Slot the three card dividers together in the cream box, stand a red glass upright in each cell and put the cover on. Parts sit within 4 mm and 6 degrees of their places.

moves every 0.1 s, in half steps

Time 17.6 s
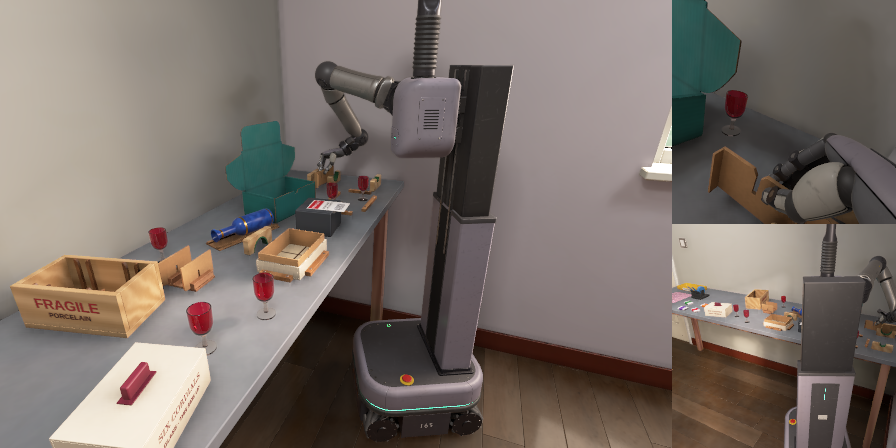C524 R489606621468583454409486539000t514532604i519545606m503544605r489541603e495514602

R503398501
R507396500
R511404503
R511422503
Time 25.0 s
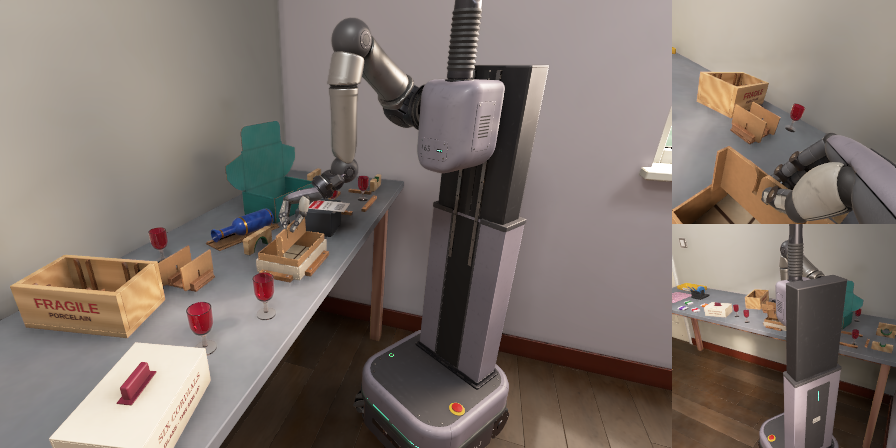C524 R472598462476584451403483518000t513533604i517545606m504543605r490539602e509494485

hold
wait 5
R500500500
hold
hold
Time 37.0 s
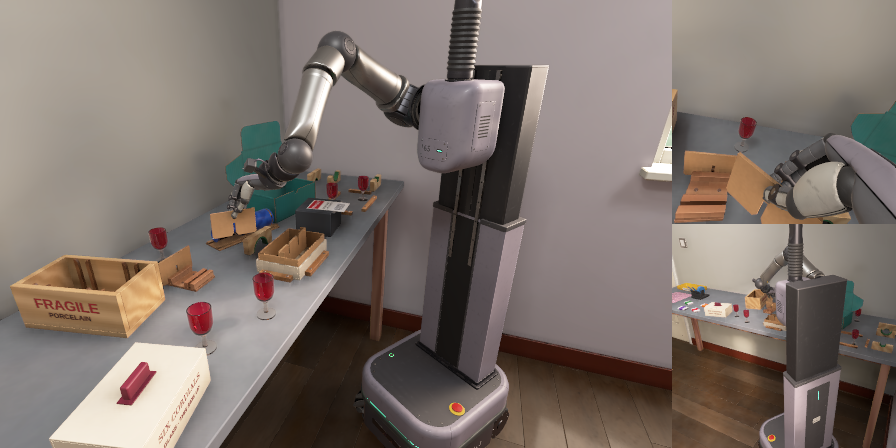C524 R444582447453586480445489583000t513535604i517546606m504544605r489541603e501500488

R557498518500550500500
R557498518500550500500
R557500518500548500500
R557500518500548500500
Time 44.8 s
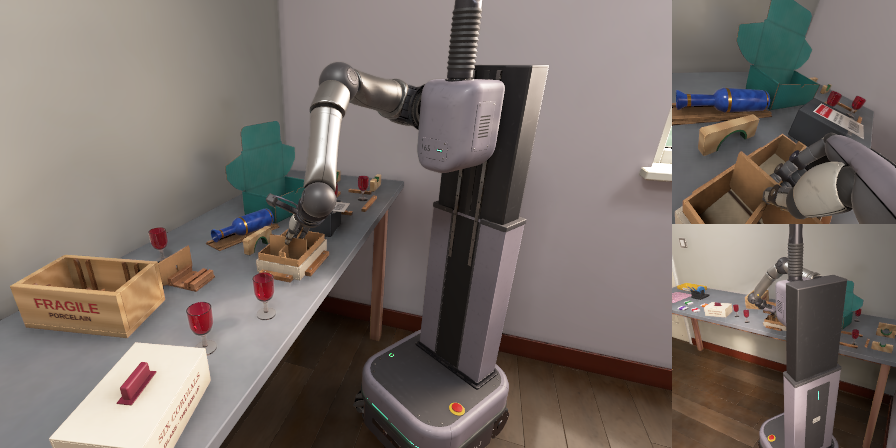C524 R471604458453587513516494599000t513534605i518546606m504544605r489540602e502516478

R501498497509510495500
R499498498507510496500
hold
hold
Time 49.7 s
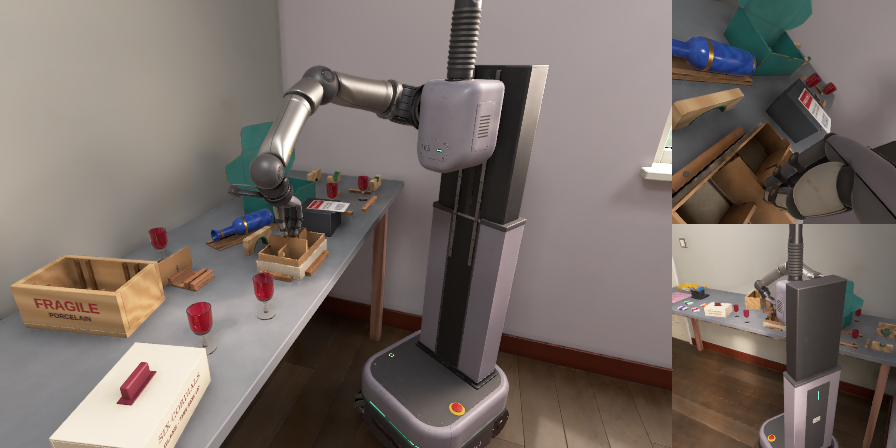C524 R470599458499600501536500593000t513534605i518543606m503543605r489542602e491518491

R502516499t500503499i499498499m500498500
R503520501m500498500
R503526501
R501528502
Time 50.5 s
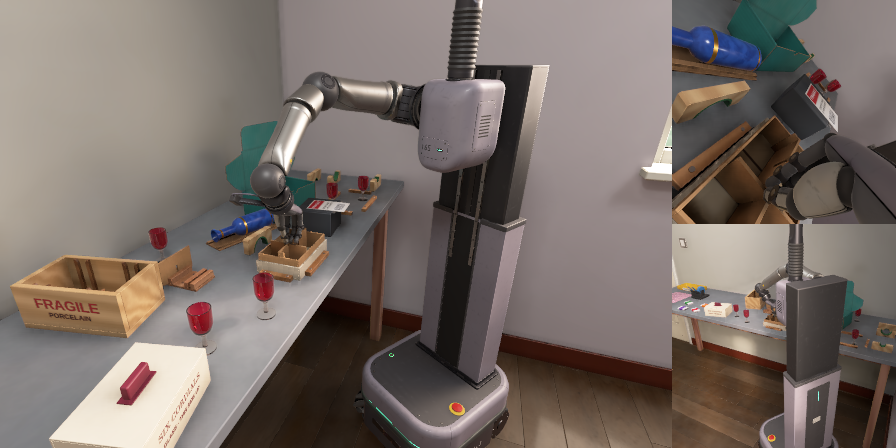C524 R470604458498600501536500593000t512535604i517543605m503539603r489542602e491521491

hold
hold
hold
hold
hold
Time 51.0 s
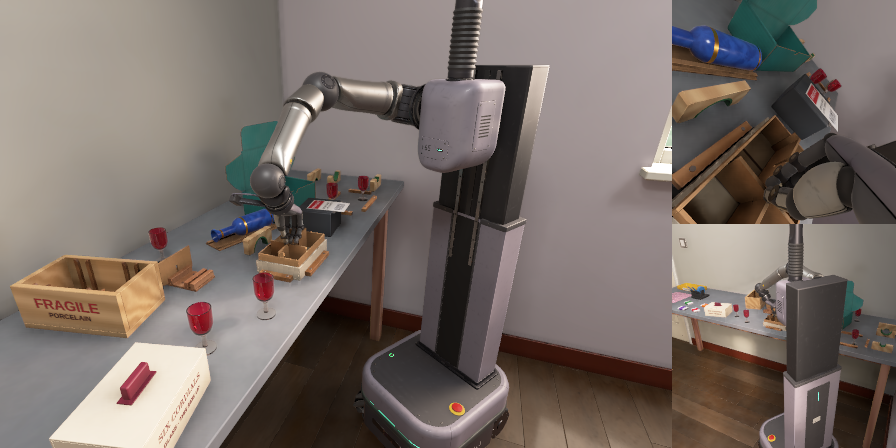C524 R470604458498600501536500593000t513535604i517543605m504539603r489542602e491522490

R502502499
R499488498
R492462498503494501500
R481440495504484502500m500502501
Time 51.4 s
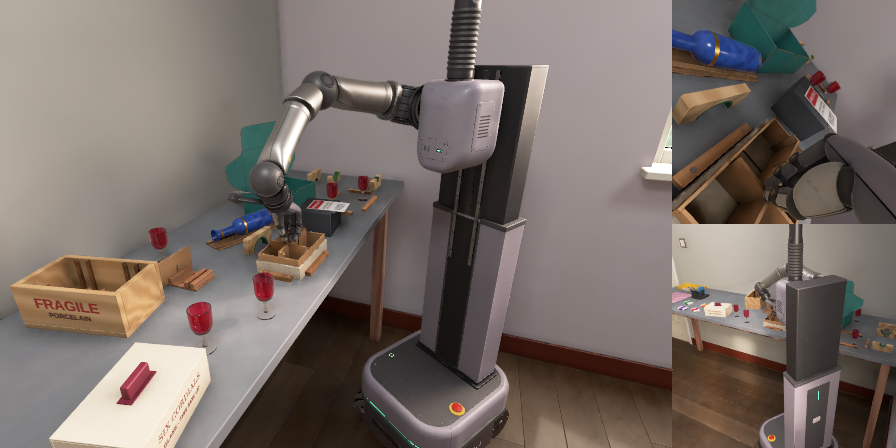C524 R469602458498600501534499594000t512535604i517543605m503541605r489542602e491521491

R467432491506472506500t500499500i500502500m500504501r500503500
R455444487508460509500t500493500i500508500m500508500r500509500
R445462486509454511500t500489500i500511500m500511500
R440474484508450514500m500511500r500510500e519492473
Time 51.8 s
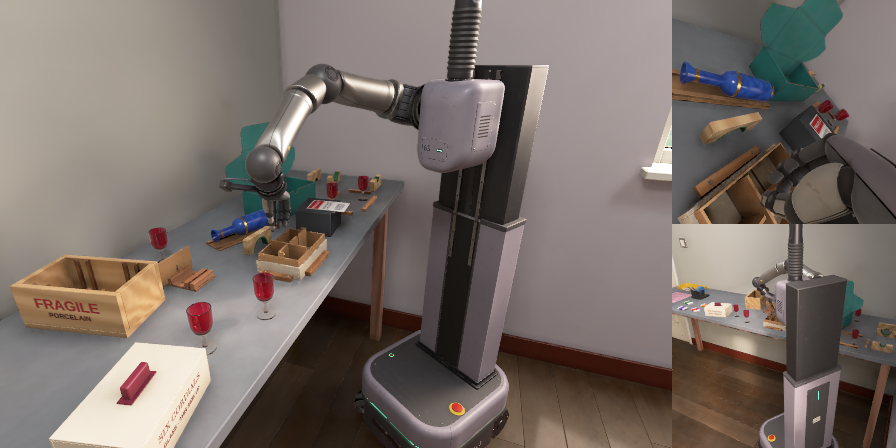C524 R462594456494600504515497599011t512528604i517552605m503550605r489550602e493517489

R440482484506450515500m500507500r500507500
R440486484506450515500
R441492486505450516500
R439494487505450516500
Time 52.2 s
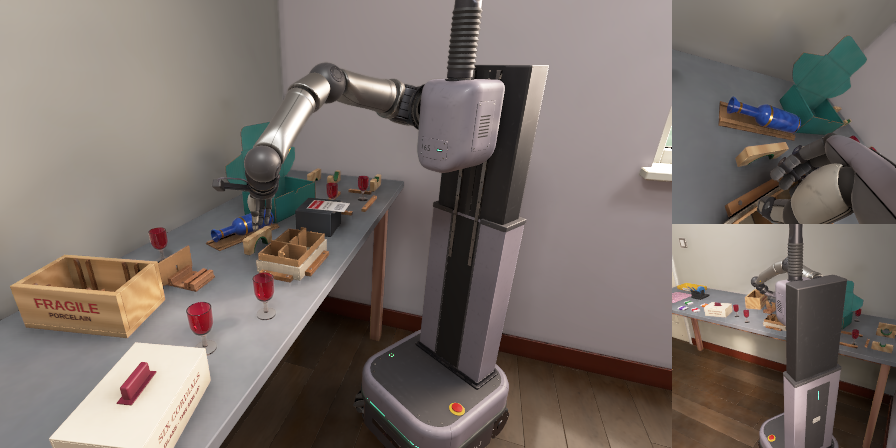C524 R452592454485599504488494599019t513524604i517555605m503555605r489555602e495516486

R439496487503448517500
R441498486500448516500
R441498486498450517500
R439498487497450515500
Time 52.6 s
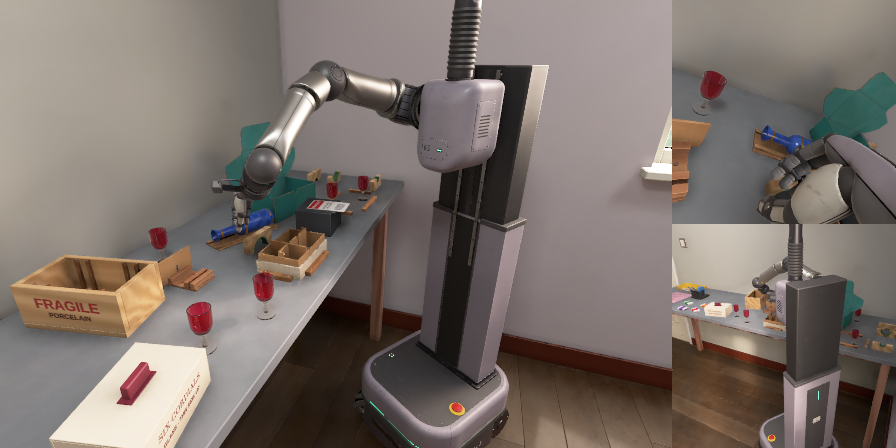C524 R443592452477597500465492593019t513524604i517555605m503555605r489556602e495515486

R440498489496450516500
R440498489495450515500
R440498489495450515500
R438498490493450516500
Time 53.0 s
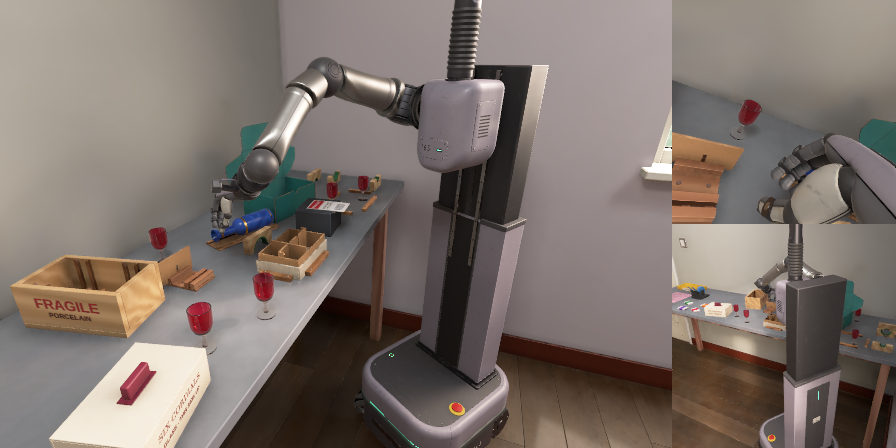C524 R431592449470595489439490579019t513524604i517555605m503555605r489556602e494513489

R437498488492448514500
R438500490491448512500
R438500490488448511500
R438502490488450511500
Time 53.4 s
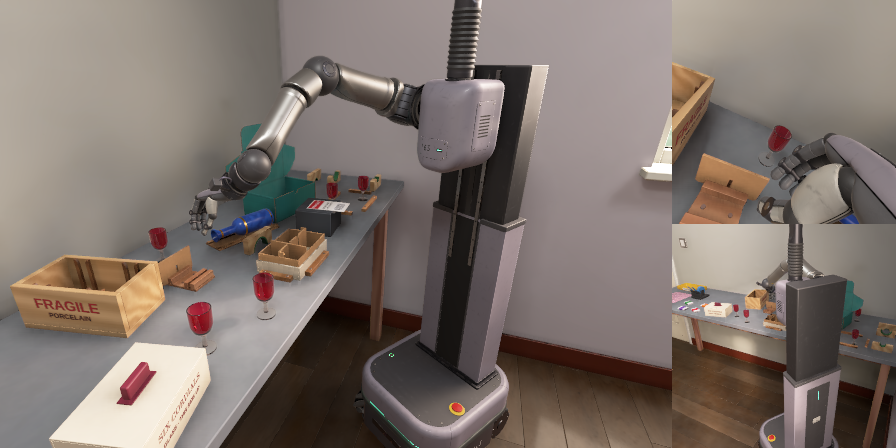C524 R421592447468592476421488560019t513524604i517555605m503555605r489556602e491512493

R438504490487450510500
R438508490487450510500
R440516489488452507500
R446522490487456505500
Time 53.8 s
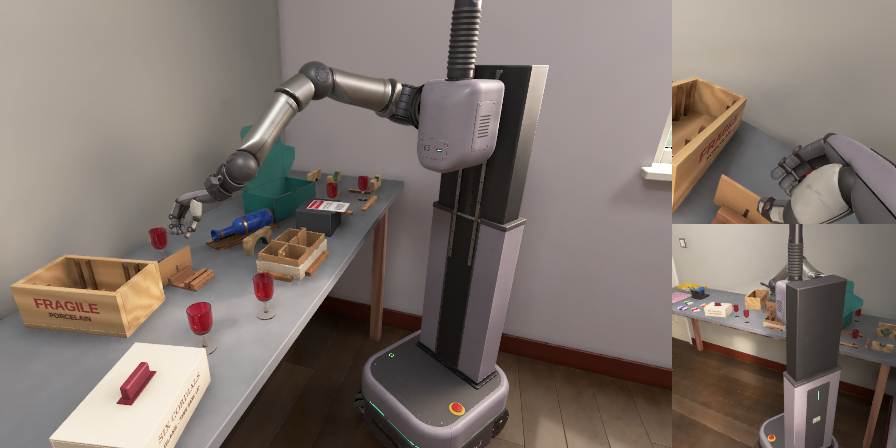C524 R411593445473588462408488537019t513524604i517555605m503555605r489556602e488515498

R461528493490468503500
R476528498493480504500
R490520499
hold
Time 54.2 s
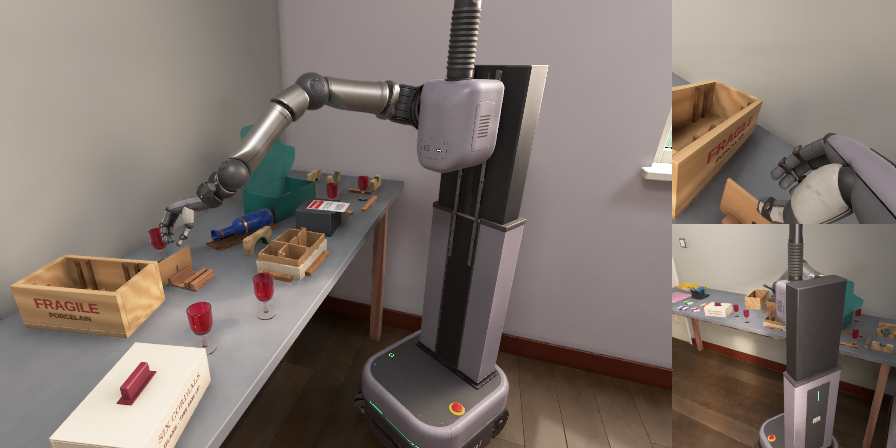C524 R407598444476586455404488527019t513524604i517555605m503555605r489556602e486522500

R502502499
R503500498500500500500
hold
hold
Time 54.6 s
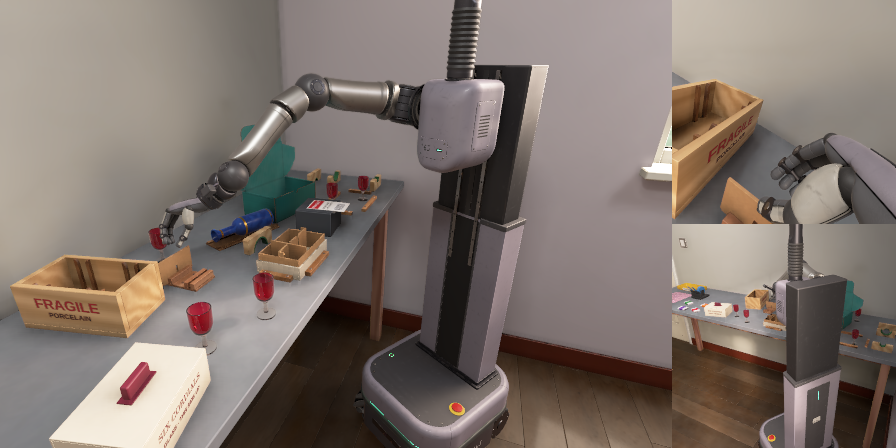C524 R407598444476586455404488527019t513524604i517555605m503555605r489556602e486522500

hold
hold
hold
R503496501
R503494501
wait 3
R503508498
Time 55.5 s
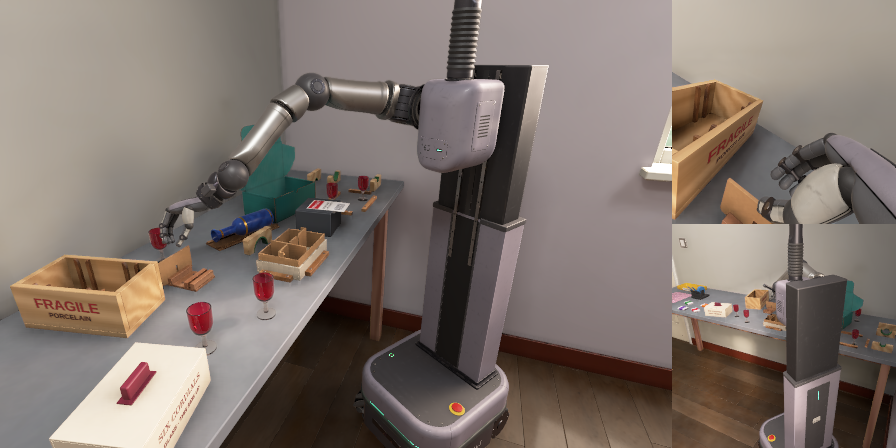C524 R407598444476586455404488527019t513524604i517555605m503555605r489556602e486522500

R503520498
R503534498
R502542499t500504500i500495500m500496500r500496500
R502542499t500505500m500495500r500495500
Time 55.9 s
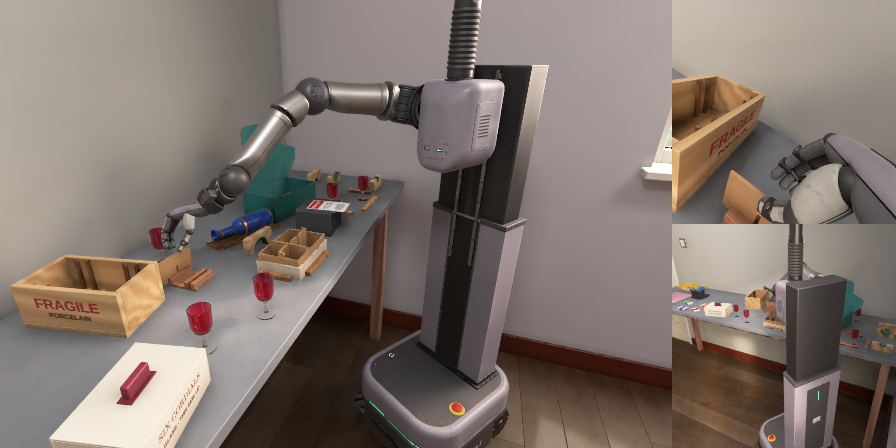C524 R407602444476586455404488527018t513524604i517554606m503554605r489555602e486525499

R502536499500498500500i500494500r500495500
R503524501t500504500i500494500m500495500r500495500
Rt500504500i500494500m500495500r500495500
Rt500504500i500494500m500495500r500495500
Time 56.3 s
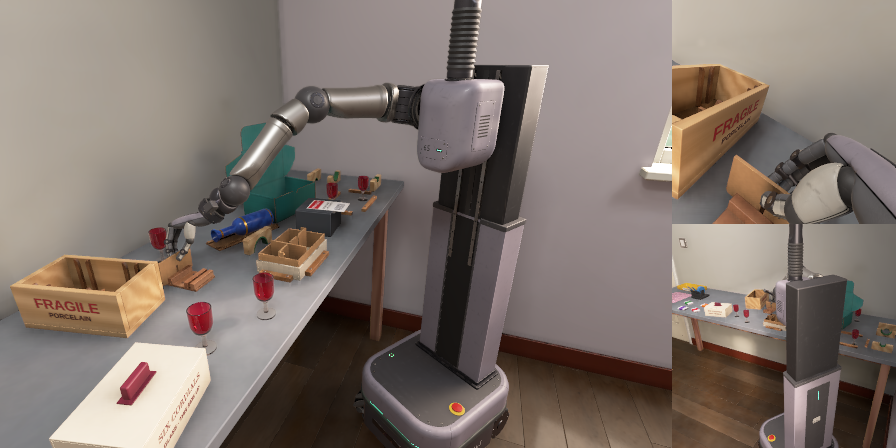C524 R407607444477586455404488526007t513529604i517548606m503549605r489549602e486530498

Rt500504500i500495499m500495500r500494500
Rt500501500i500497499m500499500r500494500
Rt500506498i500495498m500500499r500494500
Rt501513495i499492497m500499498
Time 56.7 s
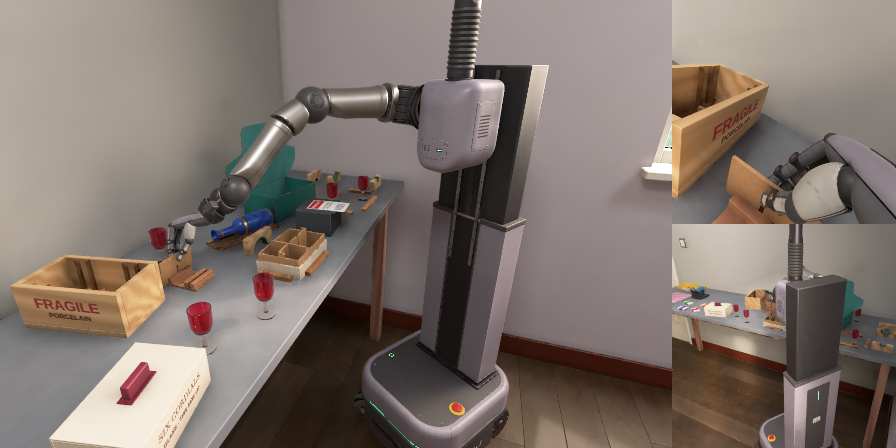C524 R407607444477586455404488526002t513530605i518544606m503545605r489542603e486530498

Rt502516493i499490496m500497498r501497499
R502496499t501515494r501496498
R502488499i499489495
R503474498
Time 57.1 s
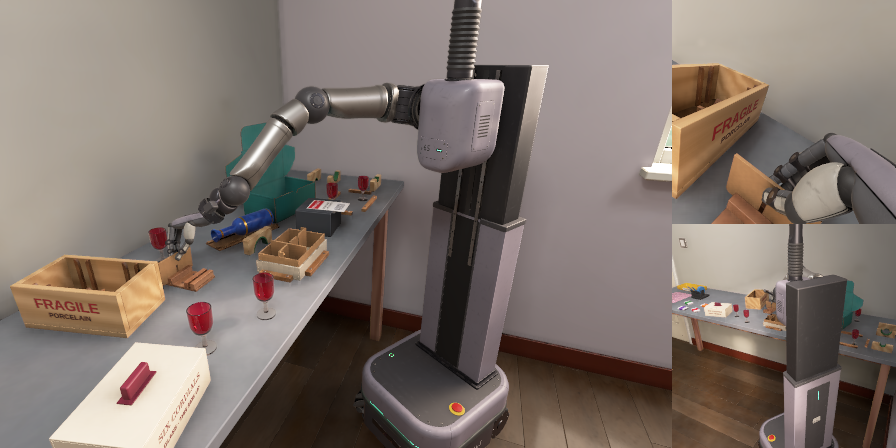C524 R407607444477586455404488526000t513532604i517544606m503544604r489541603e486530498

R504448500500502500500i500489496
R510422501500504500500
R525402507500514500500
R542394513500526500500
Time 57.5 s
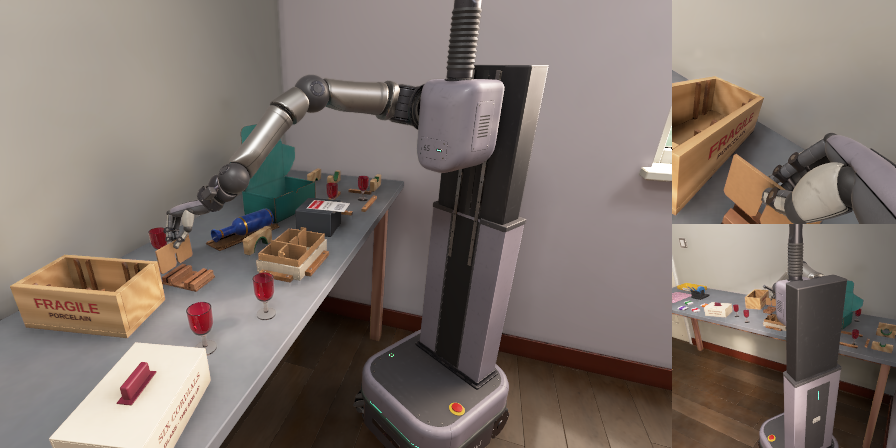C524 R408598444476586456405488528000t513532604i519544606m503543604r489540602e486521500

R562408519499536498500
R574428524499544498500
R580450525499548498500
R582466526499550498500
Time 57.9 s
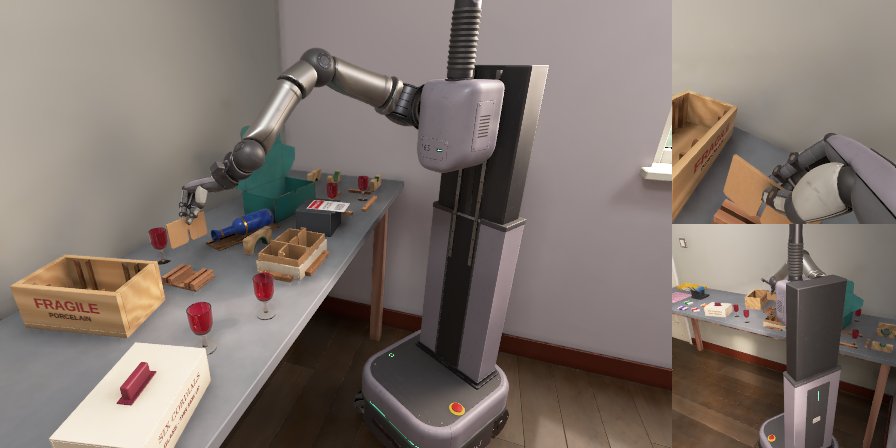C524 R417585448468586461413489547000t514532604i519544606m503543604r489540602e490507501

R582480526501550497500e532456479
R582488526501550497500
R581494524499550498500
R581496524499550498500
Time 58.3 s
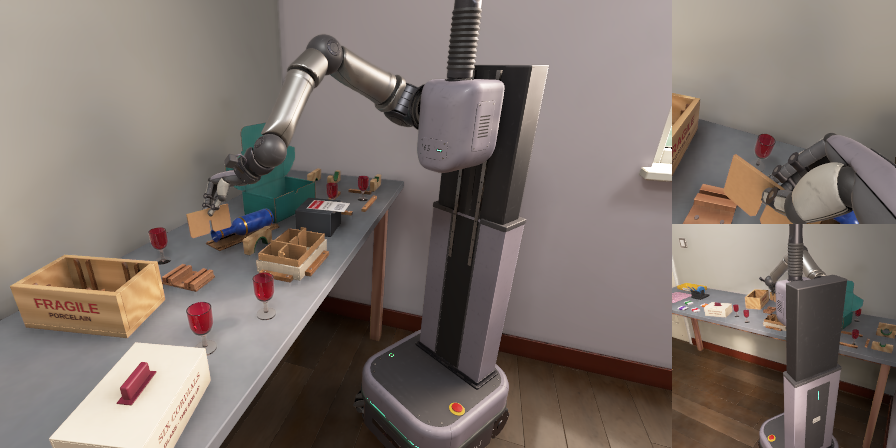C524 R429583452459586470428490569000t514532604i519544606m503543604r489540602e494500498

R581498524499550498500
R580498525500550500500
R580498525500550500500
R580498525500550500500
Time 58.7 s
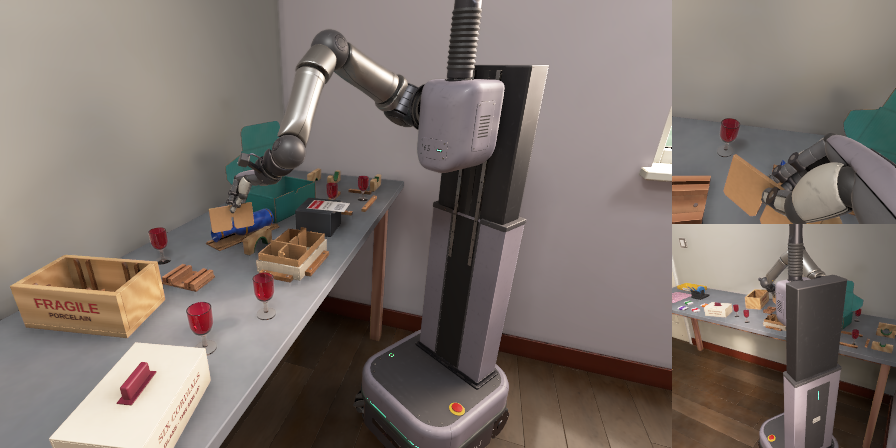C524 R440582456454586480446491584000t514532604i519544606m503543604r489540602e498498495

R580498525499550498500
R580498525499550498500
R580500525499550498500
R580500525497550499500
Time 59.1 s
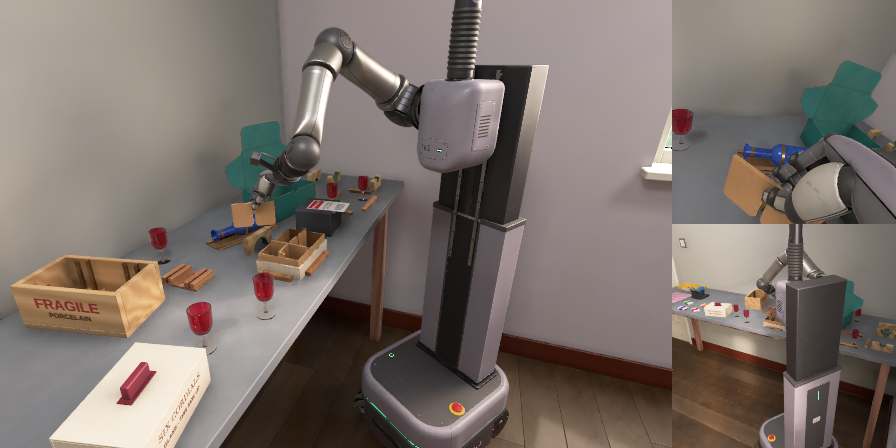C524 R453582461450586494474492596000t514532604i519544606m503543604r489540602e500498492

R579500524497550499500
R579502524498550501500t499514495i498488495r501496498
R577504525500552500500
R577512525500550500500
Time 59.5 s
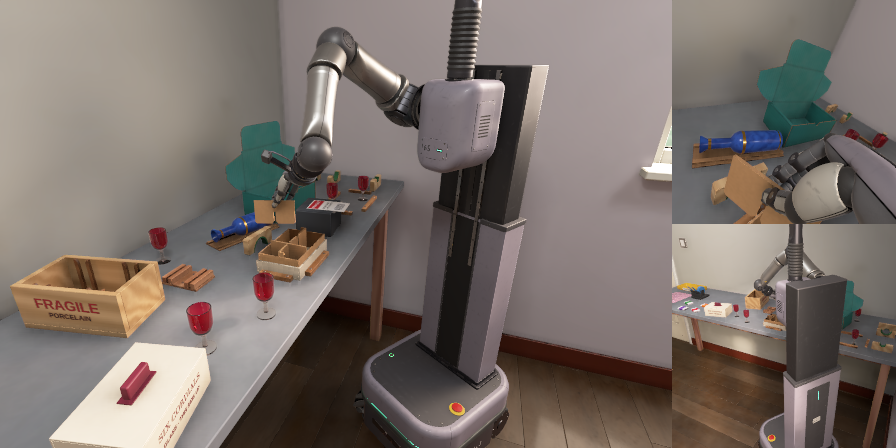C524 R465583465450586506501493600000t513532604i518544606m503543604r489540602e501498491

R571524523500546500500
R563534521498540501500
R546538515500528500500
R526536508
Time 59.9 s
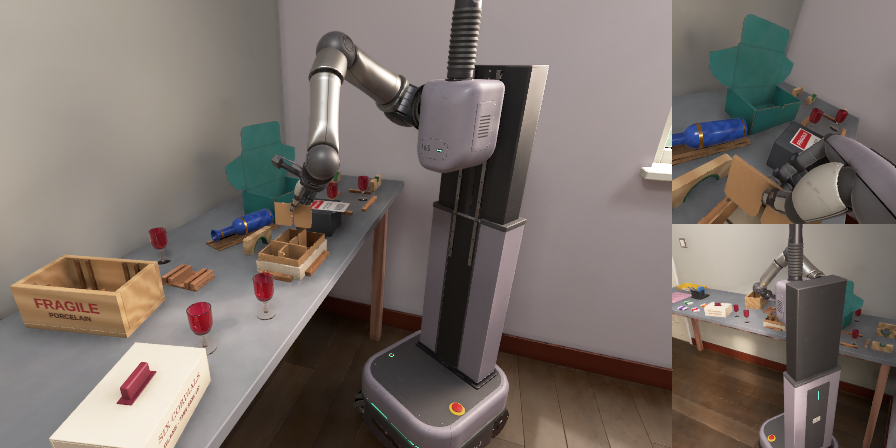C524 R475586469452586516522494597000t513532604i518544606m503543604r489540602e501500489

R512526505499508498500
hold
R503504501
hold
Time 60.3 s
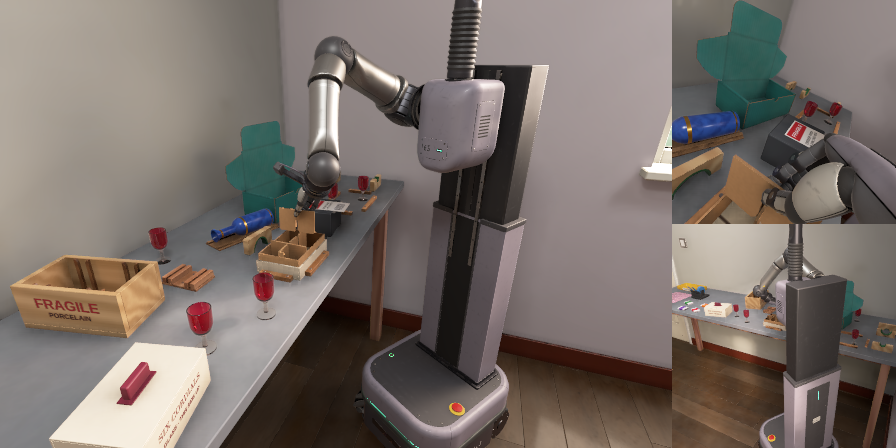C524 R477591470454587518527494596000t513532604i518544606m503543604r489540602e500502488

hold
R502502499504498500500
R502506499509498499500
R502512499513496499500
R501518497514496501500
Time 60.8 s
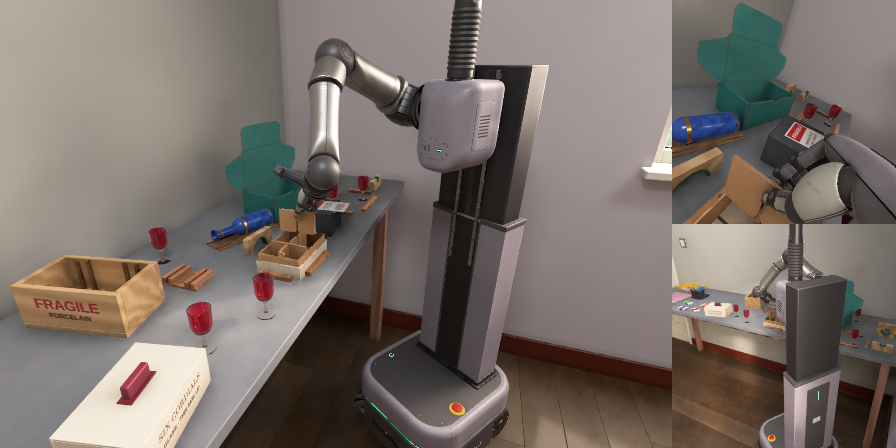C524 R477591470454586521526491596000t513532604i518544606m503543604r489540602e500504486

R501526497512496500500
R500530500
R500532500
R501528502
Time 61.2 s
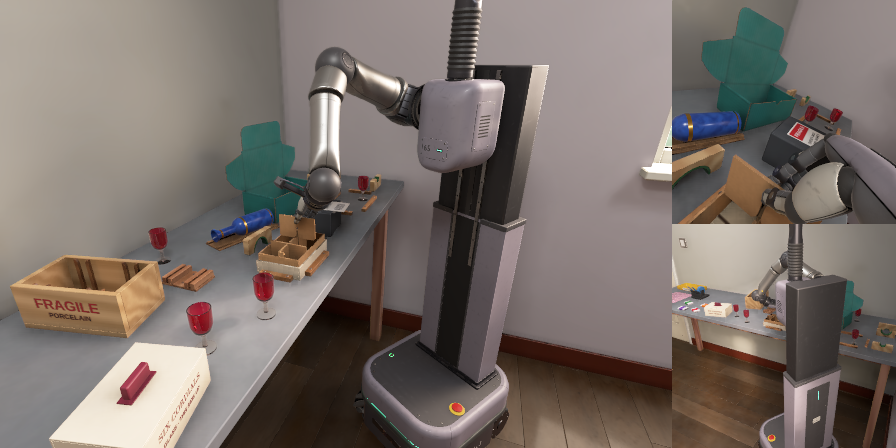C524 R476596469453585525525486596000t513532604i518544606m503543604r489540602e500509483

R503520501
hold
hold
hold
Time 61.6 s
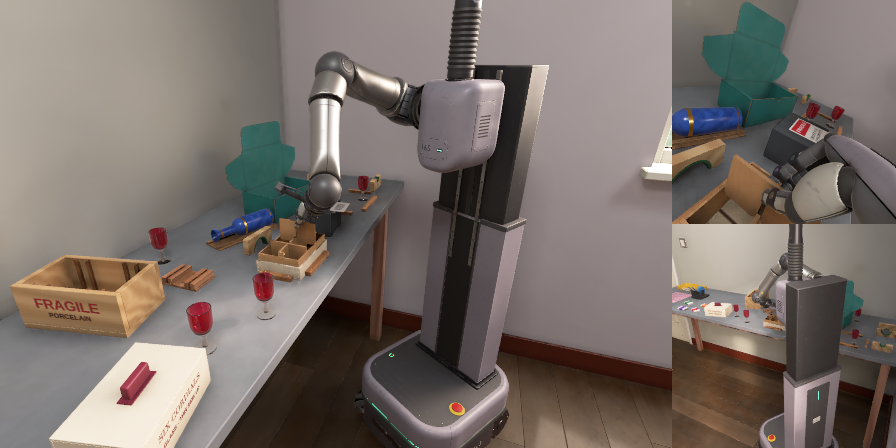C524 R477598470453585525524486596000t513532604i518544606m503543604r489540602e500510483

hold
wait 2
R500500500
R500502500
hold
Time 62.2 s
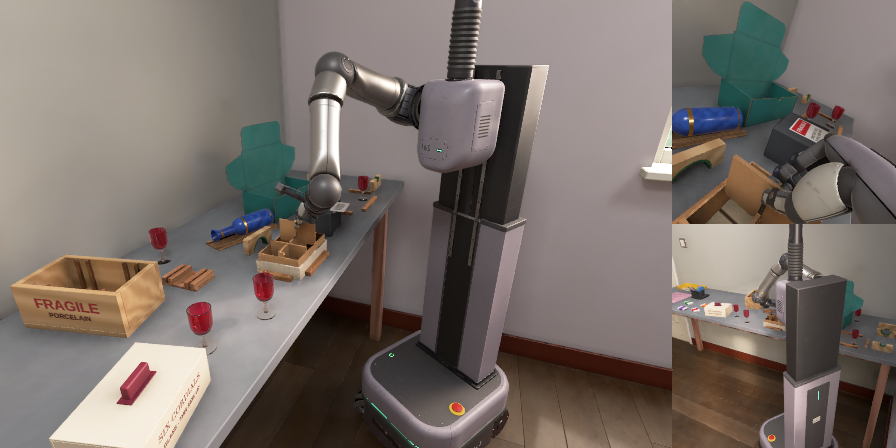C524 R477599470453585524524486596000t513532604i518544606m503543604r489540602e500511483

hold
hold
hold
R501506502
R501512502498500501500
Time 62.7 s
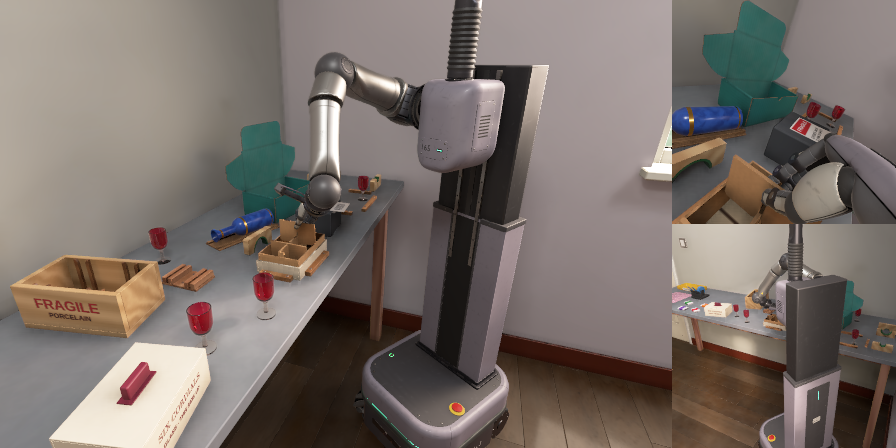C524 R476599470453585524524486596000t513532604i518544606m503543604r489540602e500511483

R501520502
R500524500
R500526500
R500524500
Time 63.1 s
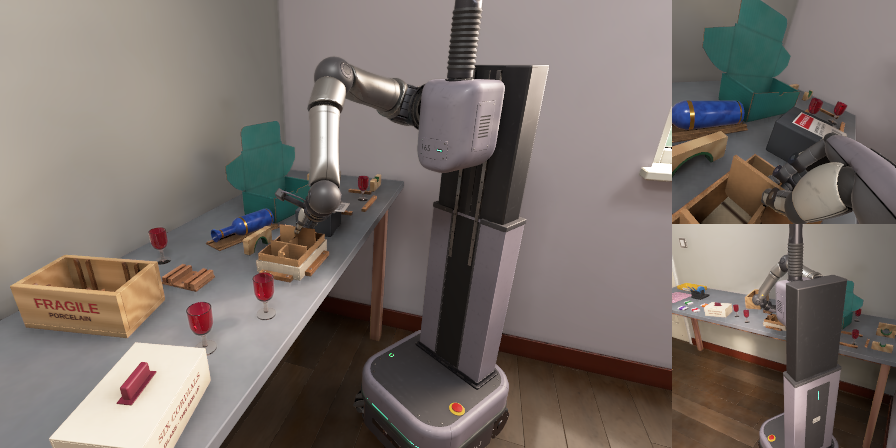C524 R476603470453585524524486596000t513532604i518544606m503543604r489539602e499513482

hold
hold
R502504499
hold
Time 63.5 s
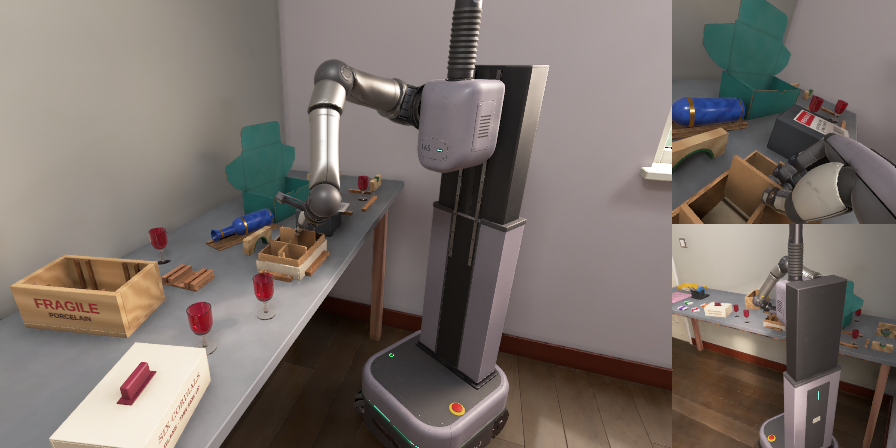C524 R476604470453585524525487596000t513532604i518544606m503543604r489539602e499515481

hold
R500500500t499511496i499490496m500499500r501498499
Rt499504499i499497499m500499500r500499500
Rt500499500i500501500m500501500r500501500
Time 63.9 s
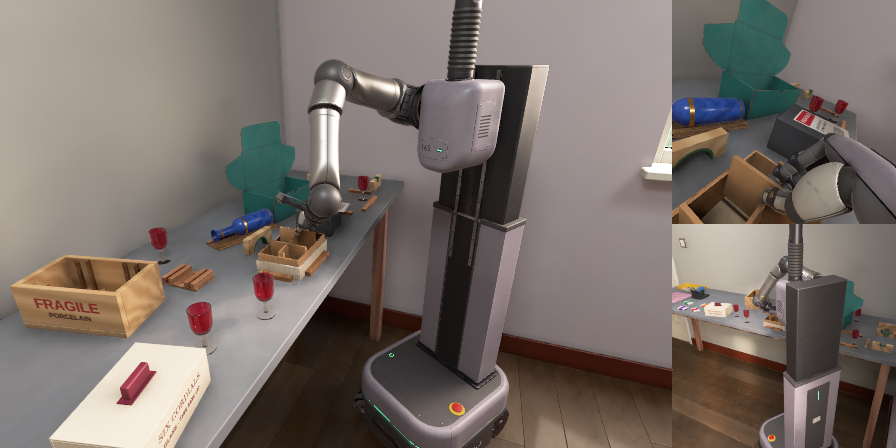C524 R476604470453585524525487596000t513532604i518545606m503543604r489540602e499515481

Rt500498500i500502500m500502500r500502500
Rt500496500i500503500m500504500r500504500
Rt500494500i500504500m500505500r500504500
R500496500498500497500t499493500i500508499m500505500r500512501
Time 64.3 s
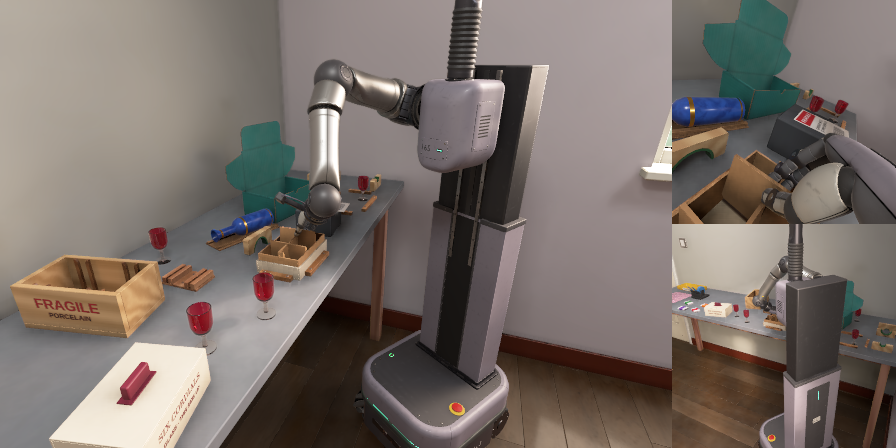C524 R476604470453585524524487596005t514531603i518549606m503548604r489544602e499515481

R500492500497500490500t499492501i500505499m500504501r500509500
R499482498495502480500t499491501i500502499m500503501
R497474499492504470500t499492502r501502499
R496468500490506462500t499497501
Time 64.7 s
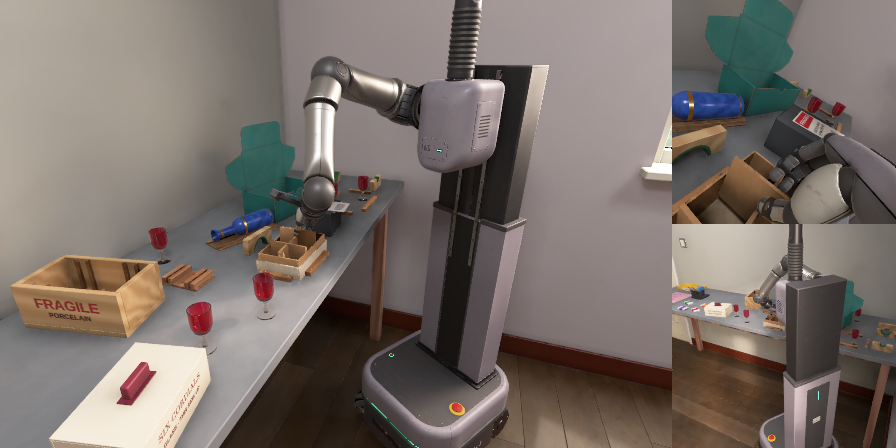C524 R476602470463590522524487596017t513522605i518552605m503551605r489552602e497513484

R495466503487508457500t500503500
R491474505480512458500
R489486504473516462500t500506499i499497500m500496500r500496500e469490558
R489496504472518468500t500505500i499496500
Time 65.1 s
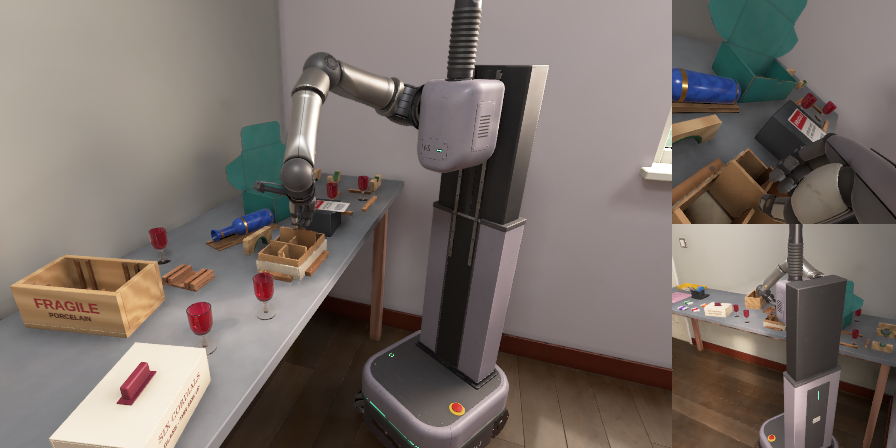C524 R475599470485598513528491596011t513527604i518551605m503550605r490551602e492510493

R490500503472518472500t500504500i500496500m500495500r500496500
R493502504476516479500t500504500i500495500m500495500r500496500
R495502503483512487500t500504500i500495500m500495500r500496500
Rt500504500i500495500m500496500r500496500
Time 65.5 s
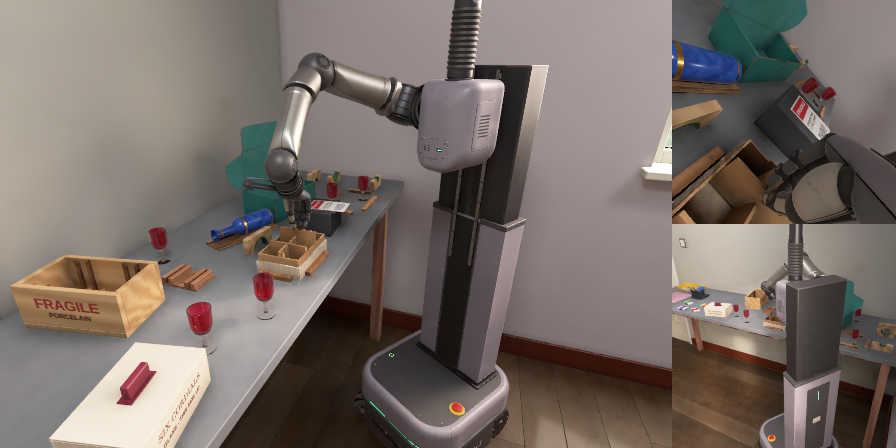C524 R474599470497600502535500594000t513532604i518545605m503544605r490546602e489511501

Rt500504500i500495500r500496500
R503504501499500498500t500504500i500497500
R503508501t500503499i500498499m500499500
R503514501t500503499i500497499m500499500
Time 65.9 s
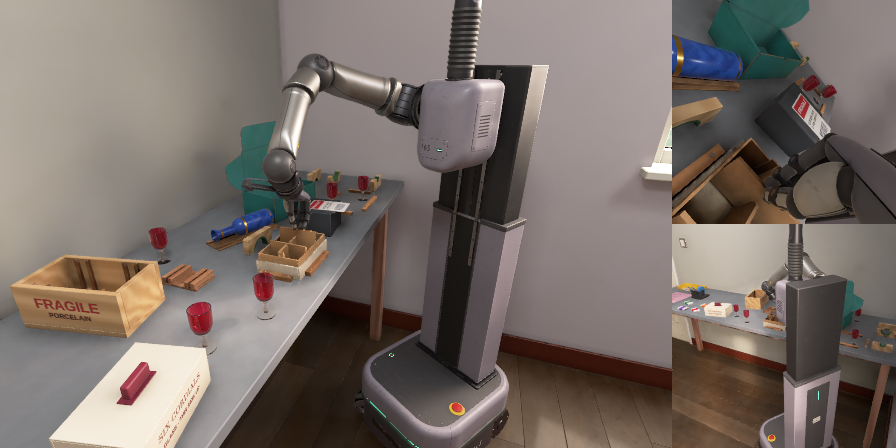C524 R474600470498600501536500593000t512534605i518543606m503542605r490543602e488511501

R502520499
R502524499
R502526499
R502524499
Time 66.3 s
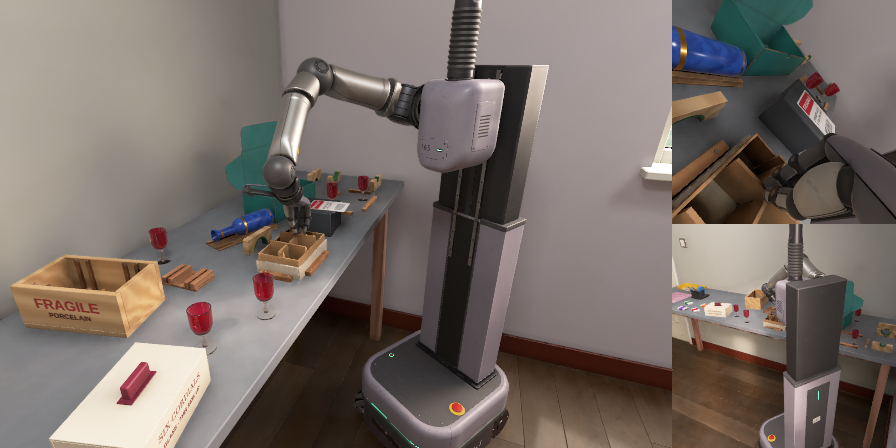C524 R474604470498600501536500593000t512534604i518543606m503541605r490543602e488513501

R501522502
Rm500501501
hold
R500512500
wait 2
R499504498
R499494498
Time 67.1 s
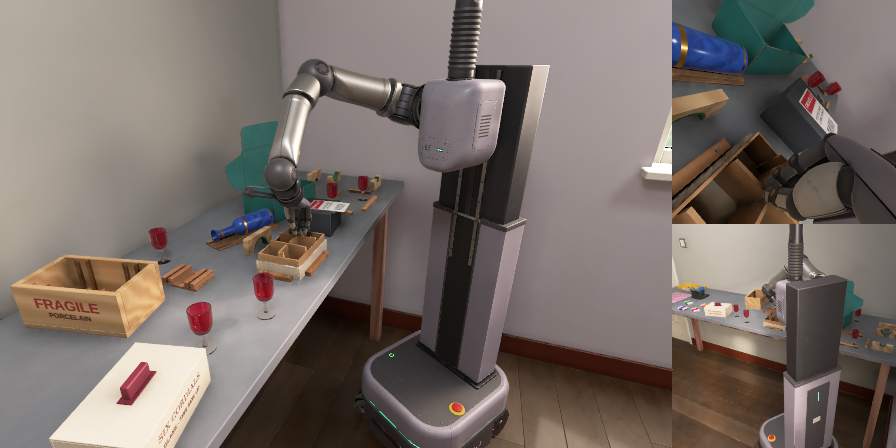C524 R475604470498600500535500594000t513534604i518542606m504538603r490543602e488514500

R500476500
R500454500
R503434501
R504428500
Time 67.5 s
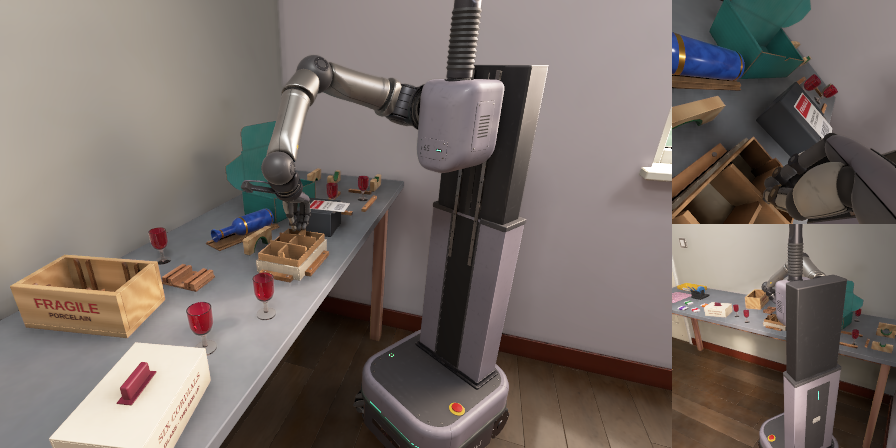C524 R474599470498600501536500593000t513534604i518543606m503541605r490543602e488511502

R504438500
R503456498
R502474499
hold
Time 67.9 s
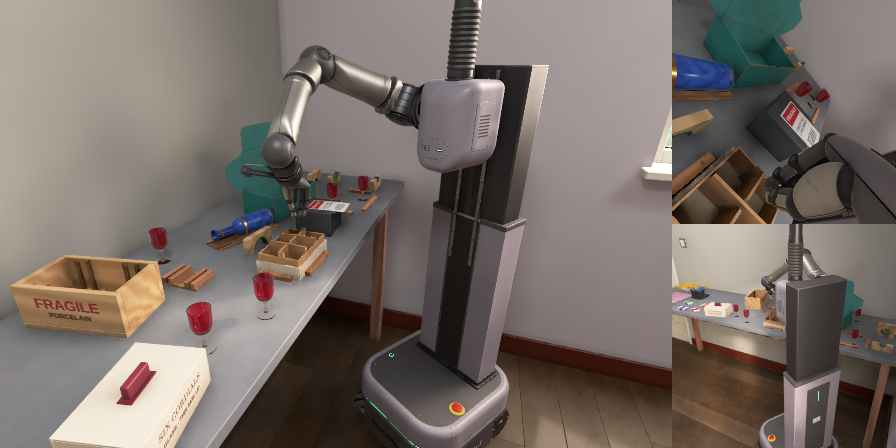C524 R474591470498600501535500593000t513534604i518543606m503541605r490543602e489506504

hold
hold
hold
Rt500502500i499500500
Rt500492502i500512503m501496494r500497498
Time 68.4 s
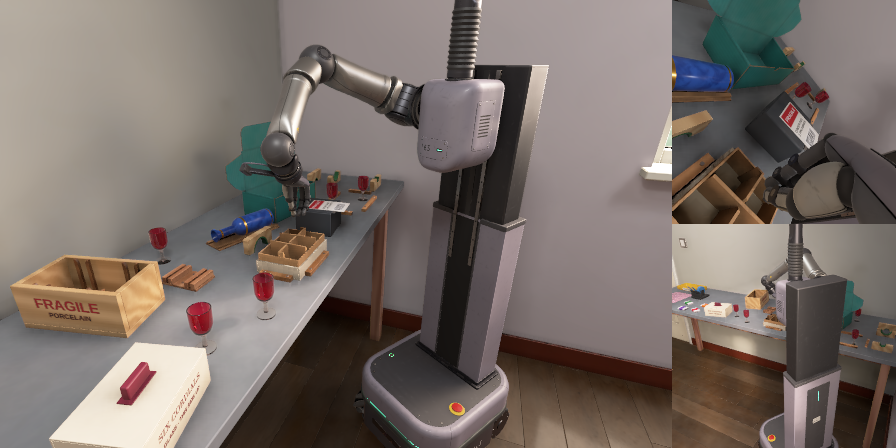C524 R474591470498600501536500593000t513534605i518544606m503541605r490542602e489506504

Rt500478503i499528503m502490479r502488486
Rt499470501i497535500m502493465r503486468
Rt501466498i496530497m501500468r502494461
Rt500473496i496519497r500503469
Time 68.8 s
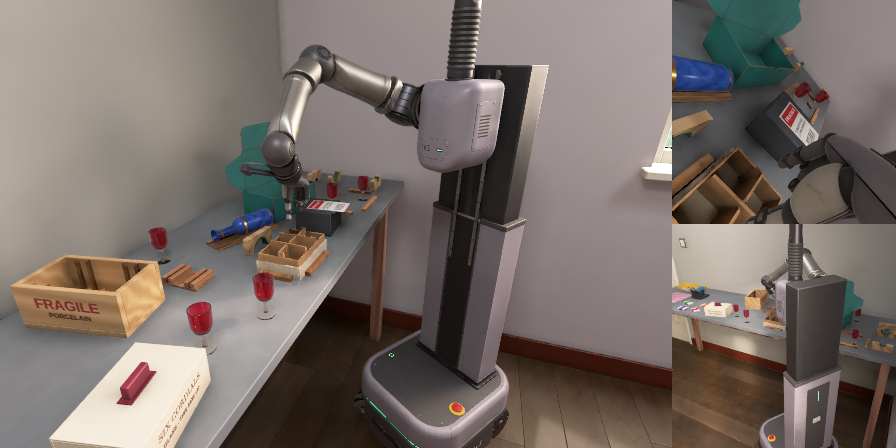C524 R474591470498600501536500593042t513501606i515577607m505534568r493529565e489506504

Ri497515496r499505485
Rm500502497
Rt500497499m500502497r500501499
Rt500502501i500498501m500501498r500501499
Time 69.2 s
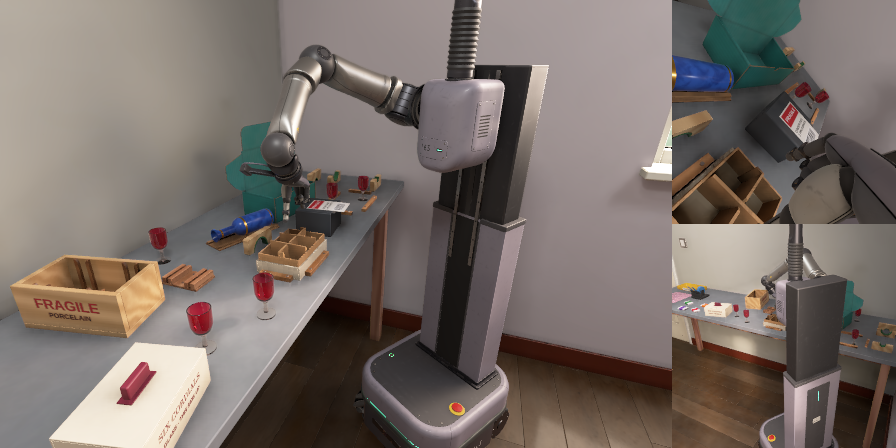C524 R474591470498600501536500593061t512490603i512589604m505537563r492533556e489506504

R495498499501498502500t500511501i500489501
R487498498502494503500i500489501
R468498498504484507500t500511500i500488500
R451500496509476511500i500495500
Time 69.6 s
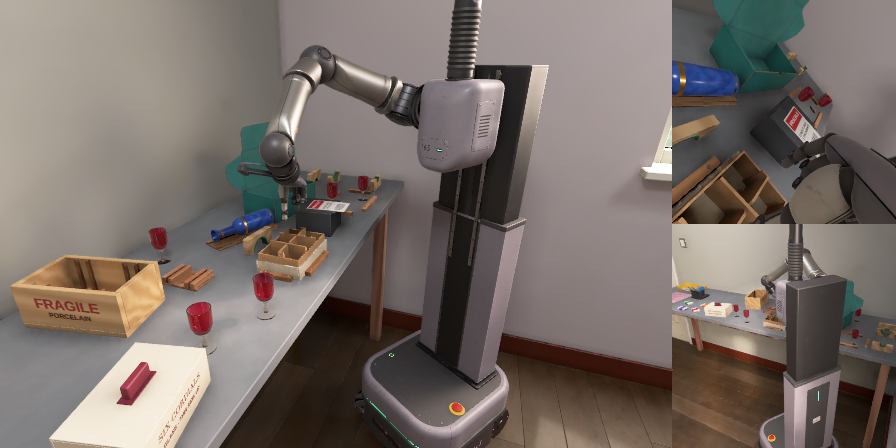C524 R471591470496600502531499595041t513503605i513575605m505537563r492534555e489506503

R431500494509466516500t500503499i500499500
R419500492511460519500t500499500i500495500m500500499r500500499
R410498492510458522500t500502500i500498500m500500499r500499500
R408498493509456523500t500503500i500497500r500499500
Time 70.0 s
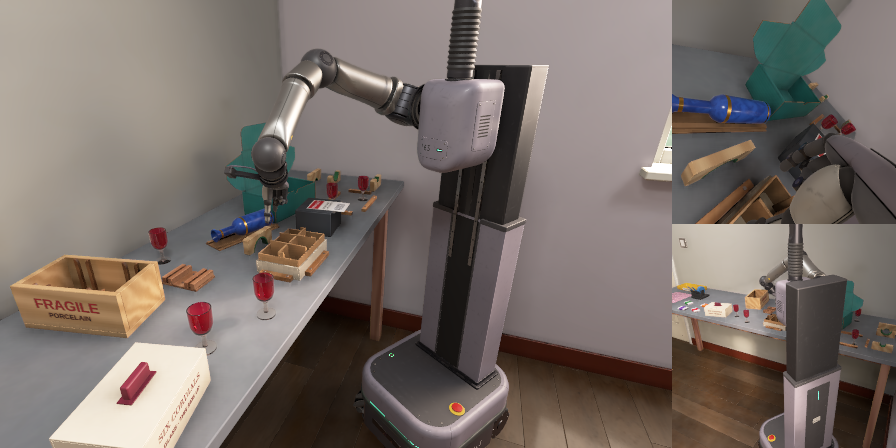C524 R460591469487599505514496599039t512503605i513571605m505537562r492534555e490508499

R406498494505454525500t500504500i500499500m500500499r500500499
R406498494503454526500t500499500i500501500m500500501r500501500
R407498496502454527500t500501500m500500501
R407498496499454526500r500500501
